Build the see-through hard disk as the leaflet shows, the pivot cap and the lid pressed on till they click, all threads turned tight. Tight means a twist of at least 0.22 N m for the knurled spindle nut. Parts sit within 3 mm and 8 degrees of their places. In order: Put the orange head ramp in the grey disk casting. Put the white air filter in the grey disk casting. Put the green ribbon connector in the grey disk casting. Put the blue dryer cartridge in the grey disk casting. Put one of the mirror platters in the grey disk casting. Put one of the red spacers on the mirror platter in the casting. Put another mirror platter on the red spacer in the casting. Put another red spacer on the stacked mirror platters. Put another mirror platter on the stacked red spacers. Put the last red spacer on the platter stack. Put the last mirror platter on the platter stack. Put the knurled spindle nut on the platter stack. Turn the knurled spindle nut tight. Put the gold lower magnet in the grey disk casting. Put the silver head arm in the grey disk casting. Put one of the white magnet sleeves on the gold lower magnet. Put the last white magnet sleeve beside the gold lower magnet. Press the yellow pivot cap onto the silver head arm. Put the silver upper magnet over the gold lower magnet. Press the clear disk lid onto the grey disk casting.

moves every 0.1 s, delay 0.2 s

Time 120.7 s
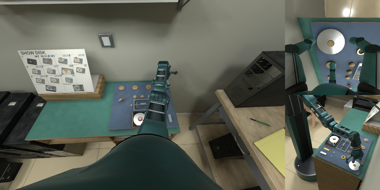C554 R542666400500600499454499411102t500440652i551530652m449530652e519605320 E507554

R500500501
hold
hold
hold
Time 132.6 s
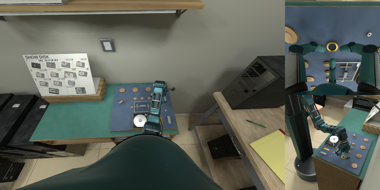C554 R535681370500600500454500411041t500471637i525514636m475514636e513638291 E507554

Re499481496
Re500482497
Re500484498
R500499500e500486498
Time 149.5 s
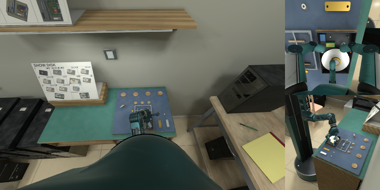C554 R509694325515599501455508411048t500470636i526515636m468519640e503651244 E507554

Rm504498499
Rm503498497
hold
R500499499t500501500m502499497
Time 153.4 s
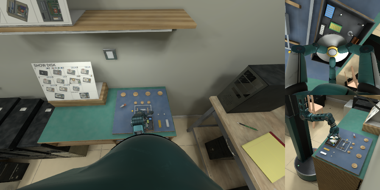C554 R497697323500600500485500401030t500477636i520512636m480511636e503651241 E507554

R500500500500530500500
R500500500500532500500
R500500500500532500500
R500500500499532500500
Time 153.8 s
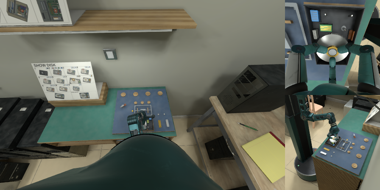C554 R497697323500600501447500415030t500477636i520512636m480511636e503652245 E507554

R500500500499532500500
R500500500500532500500
R499500500500532500500
R499500500500531500500
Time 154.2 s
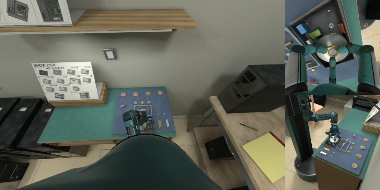C554 R497697323500600500415500448030t500477636i520512636m480511636e501651252 E507554

R500500500500527500500
R500500499500522500500
R500500499500515500500
R500500500499508500500
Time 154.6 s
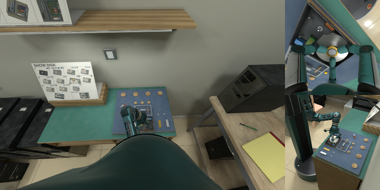C554 R497697323500600501401500484030t500476636i520511636m480511636e499651258 E507554

hold
hold
Rt500506497i492495495m509494495
Rt500502499i497498498m503498498
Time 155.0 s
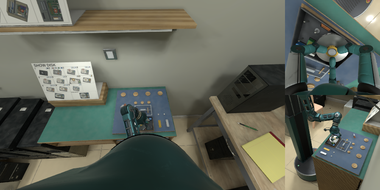C554 R496697323500600500400500490030t500476636i520511636m480511636e498650260 E507554

Rt500499500i501500500m499500500
Rt500498500i501501500m499501500
Rt500497500i502501500m498501500
Rt500497500i503502500m497502500
Rt500497500i504502500m496502500
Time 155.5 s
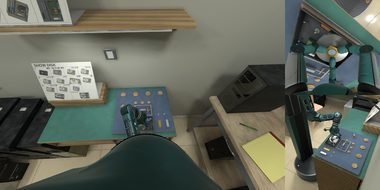C554 R497697323500600500400500491032t500474636i520512636m479512636e498650260 E507554

hold
hold
hold
Ri501501500
hold
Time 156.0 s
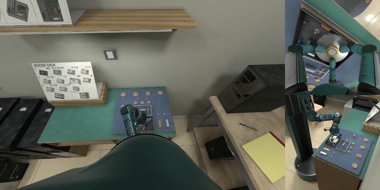C554 R496697323500600500400500491041t500471636i525514636m476514636e498650260 E507554

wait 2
R500499499t500506500i496498500m504498500
R501497499
R502493500m504498500
R505491500t500499500i499500500m501500500
R515492501500501500500t500502498i496498498m505497497
R527495501t500499500i500500501m501500500
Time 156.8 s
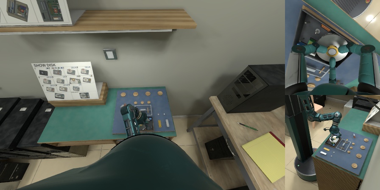C554 R497695323500600500400500491032t500476636i521512636m479512636e498650260 E507554

R539497501500501500500t500503499i495497498m505497498
R547499501500501500500t500500501i500500501m499501501
R548500501500501500500t500502499i497498498m503498499
R545501502500501500500t500500501i501501502m498501502
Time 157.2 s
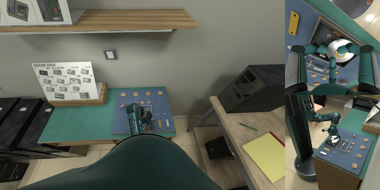C554 R510693324500600500400500493027t500477635i519511635m482510635e501651259 E507554

R538502502501501499500
R531503501501501499500
R522504500500501499500
R515504501
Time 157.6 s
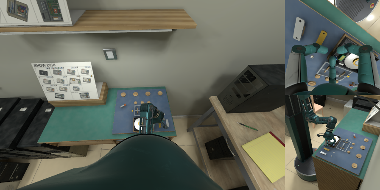C554 R528694324499600500400499494027t500477636i519511636m481511636e504650259 E507554

R508502501
R503501500
R501501500
hold
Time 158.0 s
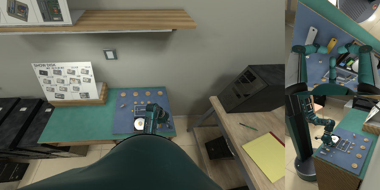C554 R533695325500600500400500495028t500477636i519511637m481511637e505650260 E507554

hold
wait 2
R500501500
R499504500
R499509500
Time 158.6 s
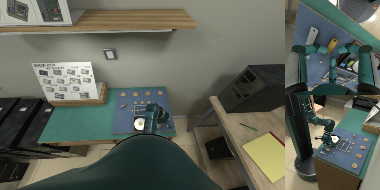C554 R534695325500600500400500495028t500477636i519511637m481511637e505650260 E507554

R499512500
R500512500
R500510500
R500507500
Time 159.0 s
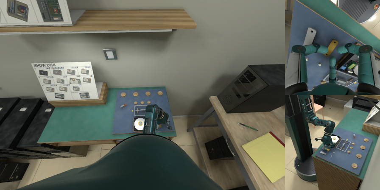C554 R533700325500600500400500495028t500477636i519511637m481511637e505650259 E507554

R500503500
R500501500
hold
hold
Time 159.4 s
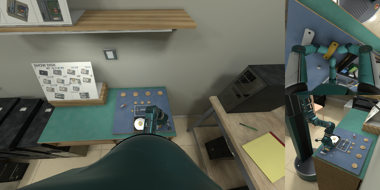C554 R533702325500600500400500495028t500477636i519511637m481511637e505650259 E507554

Rt500503500i497498500m503499500
Rt500505500i495497500m504497500
Rt500505500
Rt500501499i498499498m501499498
Rt500502498i497498497m503498497
R500499500
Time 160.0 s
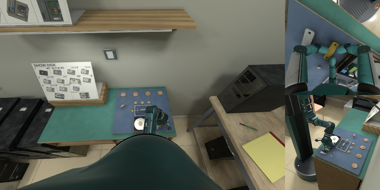C554 R533701325500600500400500495023t500479637i517510638m483510637e505650259 E507554

R499495500
R491488499m502499499
R482483498
R473483496
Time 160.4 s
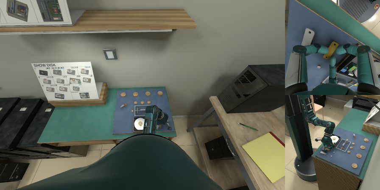C554 R532699324500600500400500495022t500479637i516509636m484509636e504650259 E507554

R468486496
R471492496
R478497497
R487500498
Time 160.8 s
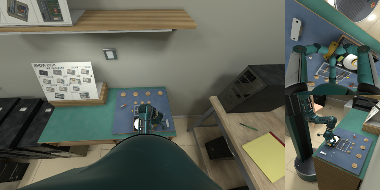C554 R520693323501600500400501495022t500479637i516509636m484509636e503651258 E507554

R494500500
R498500500
hold
hold
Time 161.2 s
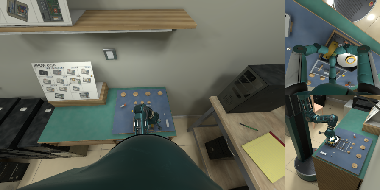C554 R516693323500600500400500495022t500479637i516509636m484509636e502651257 E507554

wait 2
R500500500500500499500
R500501499500500498500
R500503499501500498500
R499504500501500498500
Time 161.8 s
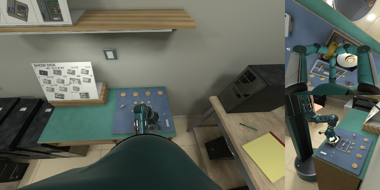C554 R516694322501600500400501495022t500479637i516509636m484509636e502651257 E507554

R499505500
R500504500
R500503500
hold
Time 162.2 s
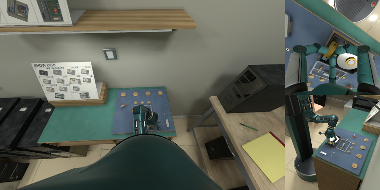C554 R516695322503600501400503495022t500479637i516509636m484509636e502651256 E507554

R500501500
hold
hold
hold
Rt500502498i499499499
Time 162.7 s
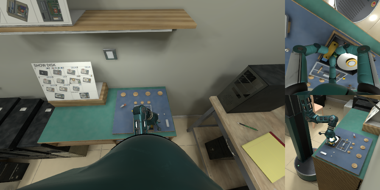C554 R516696322503600501400503495022t500479637i516509636m484509636e502651256 E507554

Rt500500499i501501500m499501500
Rt500499500i504502501m496502501
Rt500498500
hold
Ri502501500m498501500
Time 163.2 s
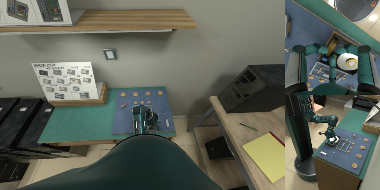C554 R516696322503600501400503495026t500478636i518511636m482511636e502651256 E507554

hold
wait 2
R496498503t500504500i498499500m502499500
R491495507500498500500t500502499i498499499m502499499
R479491515499494500500t500503499i496498498m503498498
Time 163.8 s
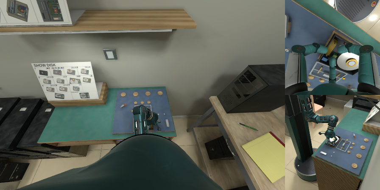C554 R516696323503600501400503495029t500477636i520511636m480512636e502651257 E507554

R466489523499490500500t500499500i499500500m500500501
R457490530500488501500t500501499i498499499m502499499
R454494533500487501500t500501501i499500501m500500501
R453497534499486501500t500501500i499499500m501499500
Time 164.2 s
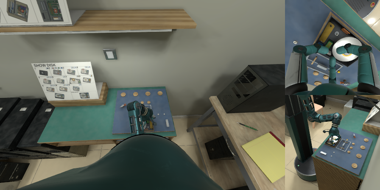C554 R503692332503600501402503482025t500479636i518510636m482511636e498649266 E507554

R453499533500486501500t500502500i497498499m503498499
R453500533500486502500t500501500i499500500m501500500
R453500533500486502500t500502499i497498499m503498499
R456499532500487501500t500499501i501501501m499500501
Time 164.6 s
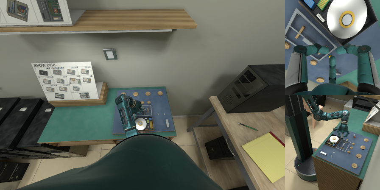C554 R483691346502600500407502463020t500481636i515509635m484509635e489644279 E507554

R458499529501488501500t500499501
R464500525501490502500
R471500520500492501500
R480499515500494501500
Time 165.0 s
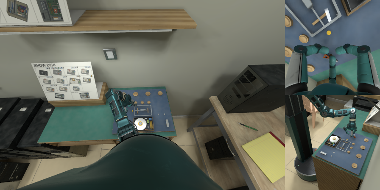C554 R465691358501600500415501447021t500481636i516509636m484509636e480636290 E507554

R486499510501496501500
R492500506501498501500
hold
R499500501500499500500
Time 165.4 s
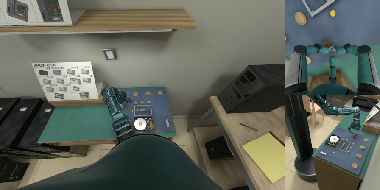C554 R458691363500600500419500442022t500481637i516509636m483510636e476631295 E507554

hold
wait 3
R500501500
R500504500500501500500
R500508501
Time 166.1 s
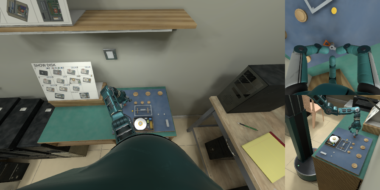C554 R458691363500600500419500441022t500481637i516509636m483510636e476631295 E507554

R500512501500501500500
R500512501
R500510500
R500507500
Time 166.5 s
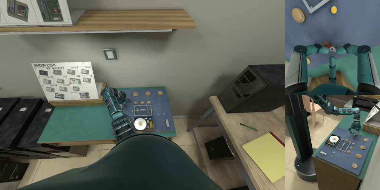C554 R458695363500600500419500442022t500481637i516509636m483510636e475630296 E507554

hold
hold
hold
R501501500
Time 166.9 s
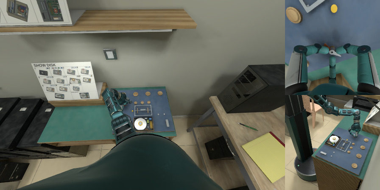C554 R458697364500600500419500442022t500481637i516509636m483510636e475629296 E507554

hold
R502500499
hold
hold
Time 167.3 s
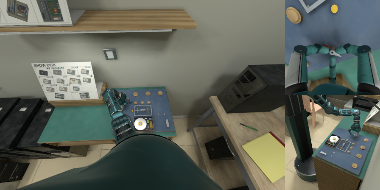C554 R458698363500600500419500442022t500481637i516509636m483510636e475630296 E507554

hold
Rt500505500i496498500m504498500
hold
Rt500505500i496498500m504498500
Rt500504500i496498500m504498500
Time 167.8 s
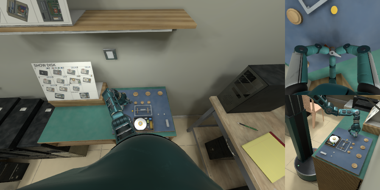C554 R458698363500600500419500442016t500484637i514508636m486508636e475630296 E507554

Rt500504500i496498500m504498500
Rt500500499i499500500m501500500
Rt500501498i497498497m503498497
hold
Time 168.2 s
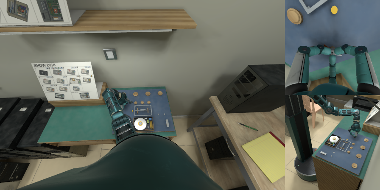C554 R458697364500600500419500442011t500487637i512507637m487507638e475630296 E507554

R500500500
R500497500
R501493499
R502487498
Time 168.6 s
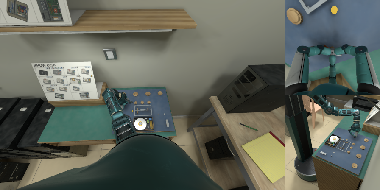C554 R458697363500600500419500442011t500487636i512507636m487507637e475630296 E507554

R507486494
R516489487
R526494478
R535497471
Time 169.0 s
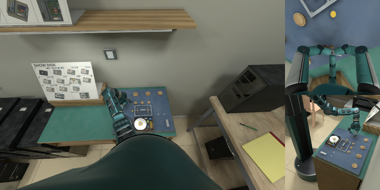C554 R462692360500600500419500442011t500487636i512507636m487507637e478634292 E507554

R539499466
R541500465500501500500
R540501466
R540501466
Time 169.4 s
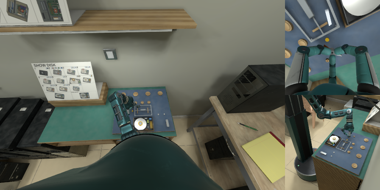C554 R477691347500600501418500442011t500487636i512507636m487507637e489645277 E507554

R540501466
R540500466
R538500468
R535500470
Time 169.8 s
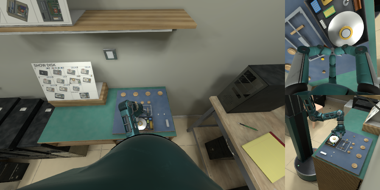C554 R494691333500600501418500443011t500487636i512507636m487507637e498650261 E507554

R530500474
R524501479
R518501484
R513500489500501500500i497499498
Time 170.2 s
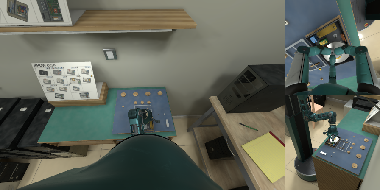C554 R507691322499600500418500443011t500487636i512507636m487507637e502651248 E507554

R508500493
R504500497
R502500499499500499500
hold
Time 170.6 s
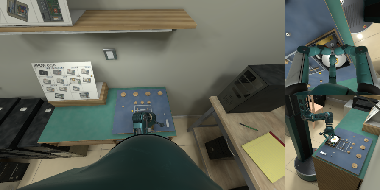C554 R511691318499600501418500443011t500487636i512507636m487507637e503652244 E507554

hold
hold
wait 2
R500500501500502501500
R500501501501504501500
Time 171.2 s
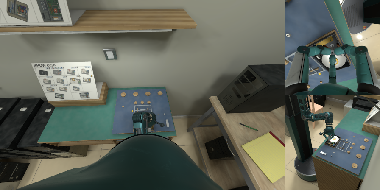C554 R512691318500600500418500443011t500487636i512507636m487507637e503652245 E507554

R500503501501504501500
R500505500500504501500
R500507500
R500509500
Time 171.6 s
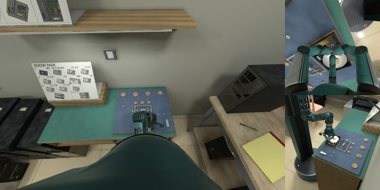C554 R512693318498600500415499448011t500487636i512507636m487507637e503652245 E507554

R500508500
R500506500
R500504500
Ri498499499m503499498
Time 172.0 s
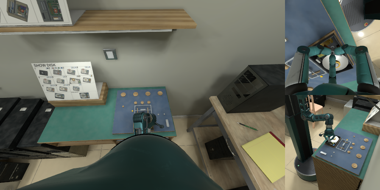C554 R512696318498600500414499449012t500487636i512507636m487507637e503652245 E507554

hold
hold
Ri499499499m501499499
Rt500499500i499500500m501500500
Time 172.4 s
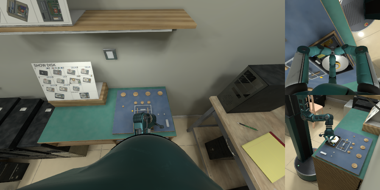C554 R512696318498600500414499449012t500487636i512507636m487507637e503652245 E507554

Ri501501500m499501500
Rt500498500i502501500m498501500
Rt500497500
Ri502501500
Rt500498501
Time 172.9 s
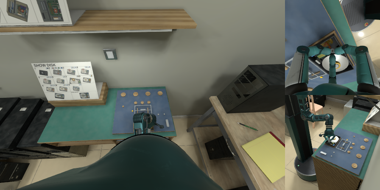C554 R512696318498600500414499449014t500485636i514508636m486508637e503652244 E507554

hold
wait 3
R500498500
hold
R500498500
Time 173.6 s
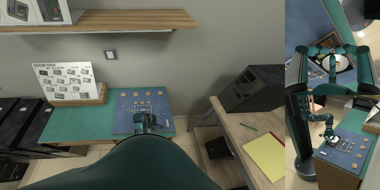C554 R512696318498600500414499449018t500483637i515509636m485508637e503652244 E507554

hold
R500499500
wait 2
R498499499500499501500t500497500i502501500m498501500
R495497498499498501500t500492500i507504500m493504500
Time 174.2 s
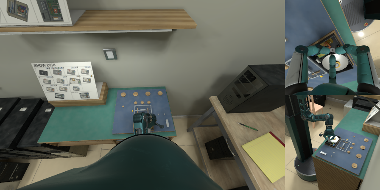C554 R512695318498600500414499449018t500483637i515509636m485508637e503652245 E507554

R490493495498496501500t500487500i512507500m488507500
R485491494498494502500t500488501i511506500m489507500
R482493492498493503500
R482496492498493503500t500497500
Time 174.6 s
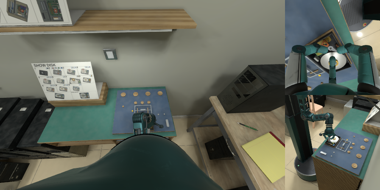C554 R509693317497600499417497445036t500473637i523513636m478513637e503652244 E507554

R484500492497494503500t500499499
R486502494498495502500
R490504495498496502500
R493504497
